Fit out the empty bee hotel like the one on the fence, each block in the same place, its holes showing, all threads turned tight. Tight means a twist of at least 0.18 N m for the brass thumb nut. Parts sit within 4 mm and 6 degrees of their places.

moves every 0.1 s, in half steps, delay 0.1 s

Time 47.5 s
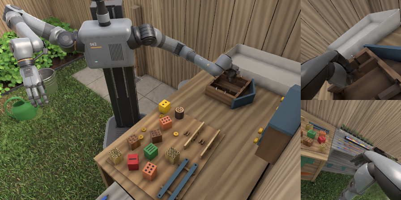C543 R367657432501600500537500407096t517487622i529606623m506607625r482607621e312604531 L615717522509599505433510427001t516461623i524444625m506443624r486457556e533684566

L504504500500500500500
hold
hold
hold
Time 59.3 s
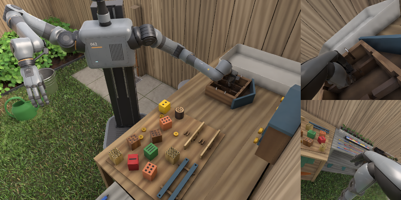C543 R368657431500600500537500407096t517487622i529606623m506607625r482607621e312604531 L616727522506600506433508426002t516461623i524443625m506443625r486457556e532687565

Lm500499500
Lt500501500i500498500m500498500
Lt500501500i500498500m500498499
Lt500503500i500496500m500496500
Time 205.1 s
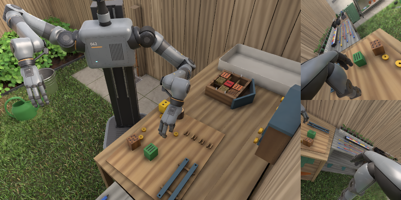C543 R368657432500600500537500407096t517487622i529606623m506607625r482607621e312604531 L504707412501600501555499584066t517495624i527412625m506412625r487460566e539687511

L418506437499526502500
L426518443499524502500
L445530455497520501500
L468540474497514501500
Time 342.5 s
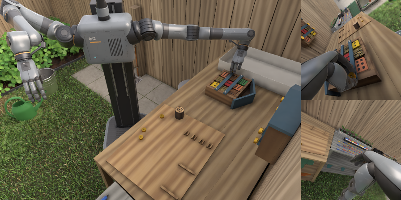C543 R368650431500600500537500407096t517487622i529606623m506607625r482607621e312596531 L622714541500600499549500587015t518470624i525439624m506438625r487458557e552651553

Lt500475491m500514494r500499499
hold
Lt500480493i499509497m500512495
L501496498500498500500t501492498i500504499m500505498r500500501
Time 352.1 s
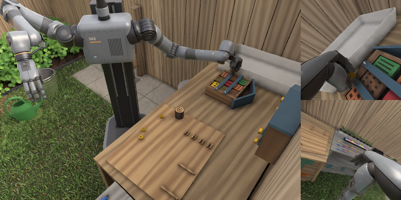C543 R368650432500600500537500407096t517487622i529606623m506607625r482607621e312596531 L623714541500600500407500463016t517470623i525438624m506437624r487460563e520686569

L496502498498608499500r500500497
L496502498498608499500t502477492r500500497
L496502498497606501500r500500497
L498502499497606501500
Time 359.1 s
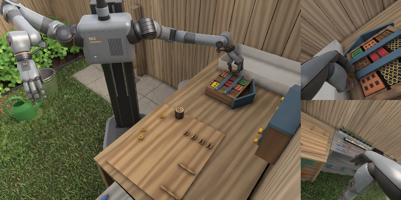C543 R368650432500600500537500407096t517487622i529606623m506607625r482607621e312596531 L623714541500600501432499573015t516469623i525439624m506437624r487460558e523667585

L497502501497606501500
L500500500497608501500i499510497r500499499
L500500500498606499500
L500500500500584500500
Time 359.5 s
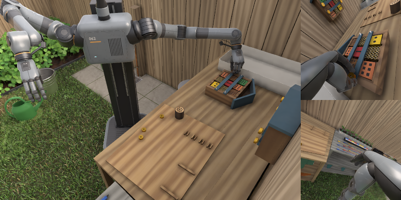C543 R368650432500600500537500407096t517487622i529606623m506607625r482607621e312596531 L623714541501600500494500600015t517470623i525439624m506437624r487458557e535661577

L501498498500564500500
L503498499502554501500
L503498499502548501500
L502496501500530500500
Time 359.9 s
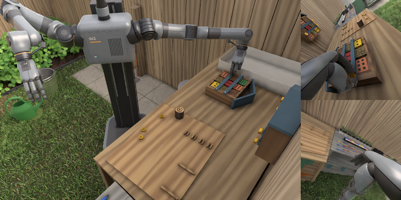C543 R368650432500600500537500407096t517487622i529606623m506607625r482607621e312596531 L622714541500600499545501589015t518470623i525439624m506438624r487458557e552652554

hold
L501496498503502499500
Lt500476491r500499499
hold
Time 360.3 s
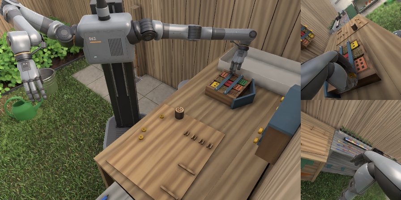C543 R368650432500600500537500407096t517487622i529606623m506607625r482607621e312596531 L622714541500600500550500587015t518470623i525439624m506438624r487458557e553651551

Lt499483495i500507498m500510496
hold
Lt500491498i500504499m500505498
L500496500500498500500t500499500i500501500m500501500
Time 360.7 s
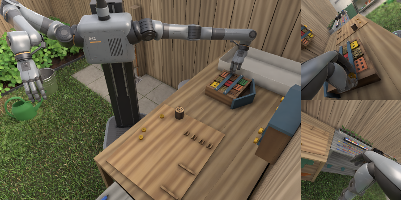C543 R368650432500600500537500407096t517487622i529606623m506607625r482607621e312596531 L622714541500600500550500587017t517471623i525438624m506437625r486457556e553650551

L501496498500492500500t500500499i500499500m500499500
L501498498500484500500t500501500i500498500m500499500
L498500499500466500500t500501499m500498499
L496502498502440501500t500501500i500497500m500497500e447528601
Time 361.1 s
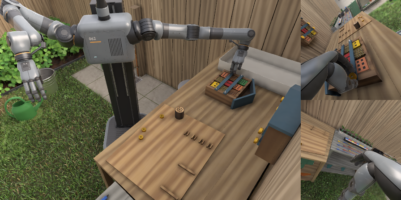C543 R368650431500600500537500407096t517487622i529606623m506607625r482607621e312596531 L623714541500600500537500593022t518474623i525436625m506436625r486457556e549654560

L496502500501420503500t500505500i501493500m500493500r500502504
L496502498499406502500t499506500r500503506
L497502496500398500500t499504500r500502507e412542582
L499502497500392500500t499501500i500498500r500501506e411558557
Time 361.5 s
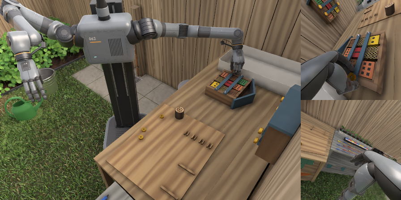C543 R368650432500600500537500407096t517487622i529606623m506607625r482607621e312596531 L623714541499600501471499596033t517479623i526430625m506429625r487460562e533661580

L501502498499392497500t500499500r500500504e420570528
L504502497501392498500i500499500r500500503e433572503
L504502497500392500500
L504502497500392500500e470560471
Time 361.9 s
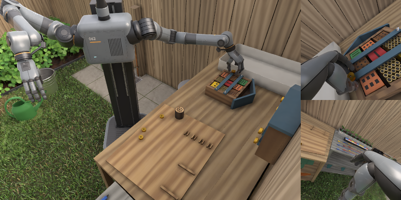C543 R368650432500600500537500407096t517487622i529606623m506607625r482607621e312596531 L623714541499600500411499546033t517478623i526429625m506429625r487460566e519674583

L503502499503394499500
L504502500503392499500
L504502500503392499500
L504502502504392502500
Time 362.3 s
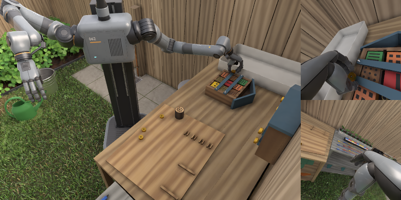C543 R368650432500600500537500407096t517487622i529606623m506607625r482607621e312596531 L623714541500600499405500469033t517478623i526428625m506429625r487460567e519685571

L504500502504392502500
L502500501504394502500
L502500501504400502500e554494411
L500498500504436502500
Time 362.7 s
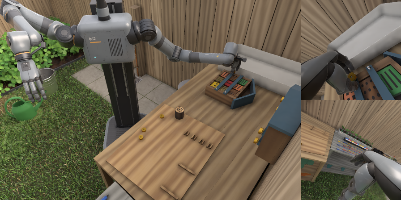C543 R368650431500600500537500407096t517487622i529606623m506607625r482607621e312596531 L624714541500600499454499411033t517478623i526428625m506429625r487460567e530688552

hold
L497500501502496501500
L499500502
hold
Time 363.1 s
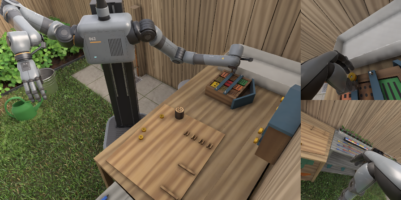C543 R368650432500600500537500407096t517487622i529606623m506607625r482607621e312596531 L623714541500600500463500407033t517478623i526428625m506429625r487460567e532687549

Lt500498500i500503500m500503500
L499500497t500496500i500505500m500505500
Lt500496500m500505500
L497500501500502500500t500496500i500505500m500505500
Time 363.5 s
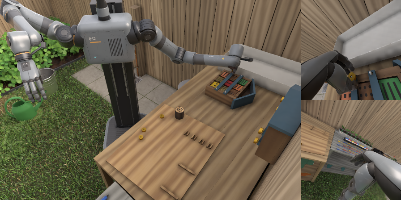C543 R368650431500600500537500407096t517487622i529606623m506607625r482607621e312596531 L623714541500600500463500407026t517475623i525433625m506433625r487460567e532687549

L497500501t500497500i500505500m500505500
Lt500497500i500505500m500505500
L500500500500502500500t500497500i500505500m500501499
L501500498500510500500t499500500i500501500m500502499
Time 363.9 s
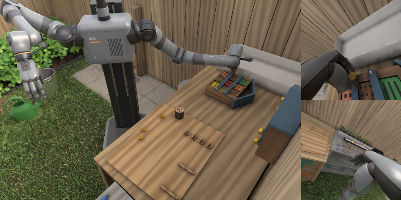C543 R368650432500600500537500407096t517487622i529606623m506607625r482607621e312596531 L623714541500600500462500408019t517473624i525437625m506436625r487460567e531687550

L499500497500524500500t501489497i500505498m500507497r500500499
L499502497500554500500t502481494i499509497m500511496r500500497
L499502497498580499500t502480494i499510497m500511496
L496500498498592499500i499510497r500500497e455494582
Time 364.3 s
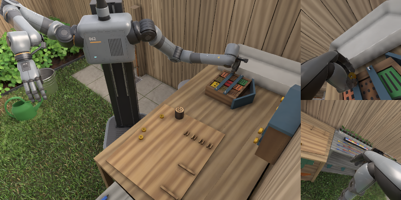C543 R368650431500600500537500407096t517487622i529606623m506607625r482607621e312596531 L623714541500600501437500422016t517470623i525438624m506437625r487460565e528688555

L496502498498594499500t502479493i499511496m500512495r500500497
L497502496500594500500t502477492i499513495m500514494r500500497
L496502498499594502500t502475490i499514495m500515493r500500497
L496504498497596501500r500500497e484456564
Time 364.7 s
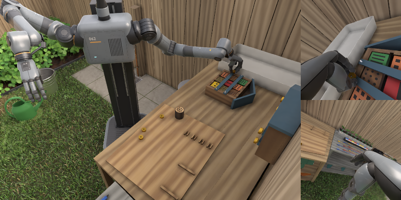C543 R368650432500600500537500407096t517487622i529606623m506607625r482607621e312596531 L623714541500600501401500490015t517470623i525439624m506437625r487460561e518683574

L496504498497596501500
L496504498497594501500r500499498
L496502498497586501500
L497502496497556501500
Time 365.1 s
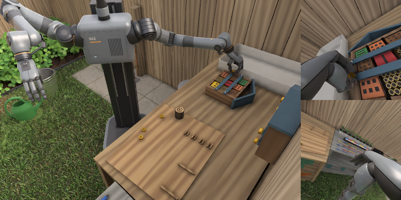C543 R368650432500600500537500407096t517487622i529606623m506607625r482607621e312596531 L623714541500600501417500555015t517470623i525439624m506437624r487459558e520672584

Lr500499499
hold
hold
L499502497499510502500
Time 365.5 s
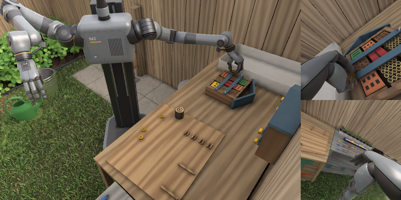C543 R368650432500600500537500407096t517487622i529606623m506607625r482607621e312596531 L623714541501600500422500563015t517470623i525439624m506437624r487458557e521671584

L499502497499524502500
L498502499500536500500
L498502499500546500500
L498500499499550502500
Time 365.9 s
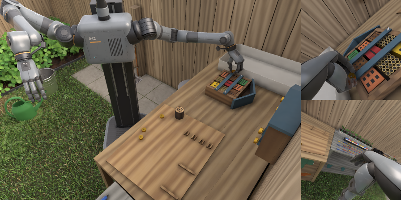C543 R368650432500600500537500407096t517487622i529606623m506607625r482607621e312596531 L623714541501600500440500580015t517470623i525439624m506438624r487458557e525668583

L498500499499548502500
L499500497500532500500
hold
Lt502474490m500513495r500499499
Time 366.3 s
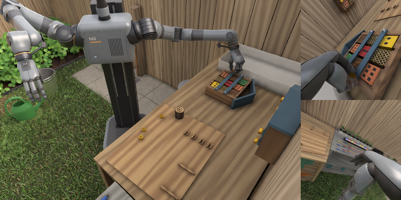C543 R368650432500600500537500407096t517487622i529606623m506607625r482607621e312596531 L623714541501600500460500592015t518470623i525439624m506438624r487458557e529666581

hold
L500500500500500500500
hold
hold
hold
L500500500t500474490m500513494
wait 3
Lt500475490i499512495m500512494
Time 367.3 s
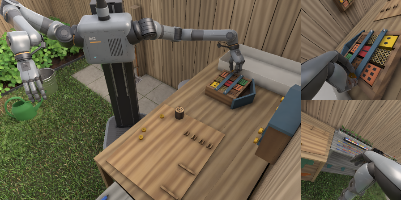C543 R368650432500600500537500407096t517487622i529606623m506607625r482607621e312596531 L623714541501600500460500591016t518470623i525439624m506438625r486457556e529666581

L498500499t500488497i500506498m500506498
L497500496499500502500t500501500i500500501m500500501
L497500496499494502500i500499500m500499500
L498500499500490500500t500501500i500499500m500499500
L502500501502488501500t500501499i500498499m500498499
L503498504502482501500t500502500i500496500m500497500
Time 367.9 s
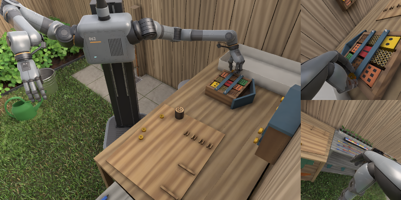C543 R368650431500600500537500407096t517487622i529606623m506607625r482607621e312596531 L623714541500600500454500589020t518473623i525437624m506436625r486457556e528667581

L503500504502454501500t500507500i501492500m500492499r500502504
L502502501502422501500t499506501m500493500r500501505
L500500500500408500500t499503501r500501505e455532513
L499500497499406497500i500498500m500499500r500501506
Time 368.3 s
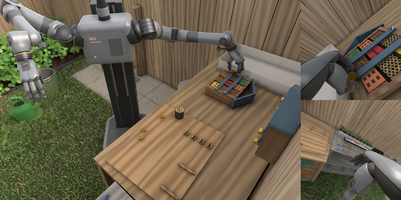C543 R368650432500600500537500407096t517487622i529606623m506607625r482607621e312596531 L623714542499600501423499563033t518479623i526430624m506429625r487459560e523668584

L502500496501408498500r500501505
L504500497500412500500r500501504
L504500500500444500500
Lr500500501
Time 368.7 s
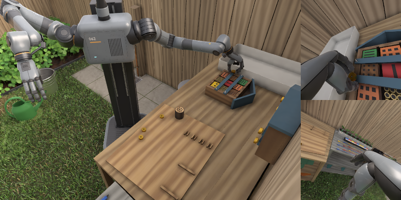C543 R368650431500600500537500407096t517487622i529606623m506607625r482607621e312596531 L624714541500600499400500502034t517479624i526429624m506429624r487460566e518679580

L499500502
hold
Lt500496500i500502500m500503500
L498500499t500494500i500504500m500505500
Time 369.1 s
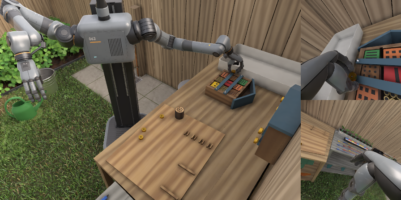C543 R368650432500600500537500407096t517487622i529606623m506607625r482607621e312596531 L623714541500600500400500501032t517478624i526429624m506429624r487460566e518679579

Lt500494500i500504500m500505500
Lt500495500i500504500m500505500
Lt500495500i500504500m500505500
L498500499500502500500t500500499i500504500m500505500
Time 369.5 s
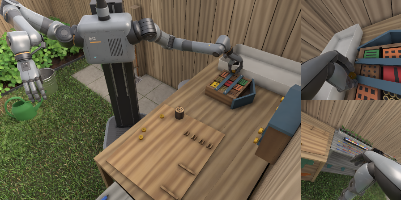C543 R368650432500600500537500407096t517487622i529606623m506607625r482607621e312596531 L623713541500600500400500501021t517472624i525434625m506435625r487460566e518679579

Li500504500m500500499
L500500500500502500500i500505500m500500499
L500500500500502500500t501485496i500506498m500507497r500500499
L498498499500504500500t502474492i499510496m500513495r500500497
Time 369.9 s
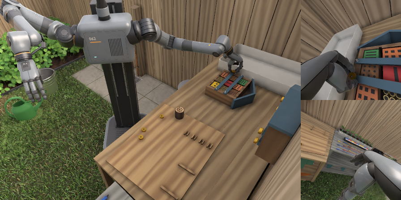C543 R368650431500600500537500407096t517487622i529606623m506607625r482607621e312596531 L623714541500600500400500503018t517472623i525437625m506436624r487460566e518679580

L498498499500508500500
L500498500500518500500t503474491i499512496m500513495r500500497
L500498500500526500500m500514495r500500497
L500498500500528500500t503471489i499514495m500515494r500500497
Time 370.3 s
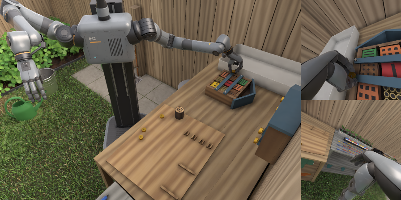C543 R368650432500600500537500407096t517487622i529606623m506607625r482607621e312596531 L623714541500600500401500515016t518469623i525437624m506437624r487460562e518677581

L498500499500530500500t502468486i499516494m500517492r500500497
L499500497498530499500t502465483i499518493m500518491r500500497
L499500497498530499500
L498500499500530500500t501466484r500499498
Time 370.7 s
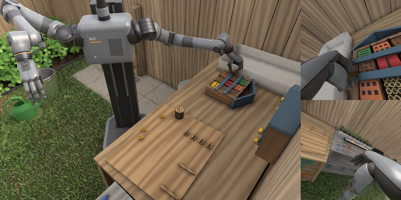C543 R368650432500600500537500407096t517487622i529606623m506607625r482607621e312596531 L623713541500600500407500536014t520468623i525438624m506437624r487460559e518674584

L500500500500530500500
L500500500500530500500
L498500499500528500500t500466484r500499499
L498500499500518500500
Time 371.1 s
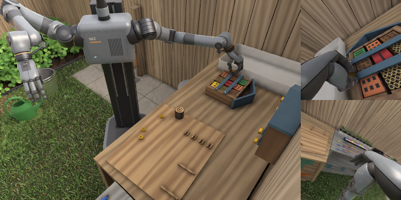C543 R368650432500600500537500407096t517487622i529606623m506607625r482607621e312596531 L623713541500600500416500555014t520468623i525438624m506437624r487458557e520670585

hold
hold
L500500500500506500500
L500500500500512500500t499466484r500499499
